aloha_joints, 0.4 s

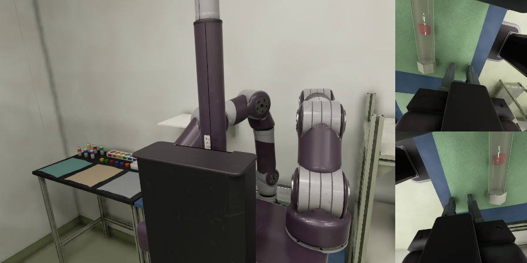R joints -10 32 43 105 -9 1 -71, 344 -138 837, 1 0 -100, 100 -1 1, 31. L joints -33 47 19 108 -1 6 -56, 345 4 839, 0 0 -100, -100 0 0, 29. Torso joints 763. Base. Camera -503 -240 1480, 82 51 -27, 51 -86 -6
[-0.577, 0.815, 0.333, 1.890, -0.015, 0.099, -0.975, 0.31, -0.179, 0.550, 0.747, 1.826, -0.150, 0.009, -1.233, 0.33, 0.763, 0.000, 0.000, 0.000]

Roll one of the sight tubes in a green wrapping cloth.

[-0.576, 0.817, 0.334, 1.887, -0.015, 0.098, -0.975, 0.31, -0.179, 0.549, 0.758, 1.817, -0.151, 0.008, -1.231, 0.33, 0.763, 0.000, 0.000, 0.000]
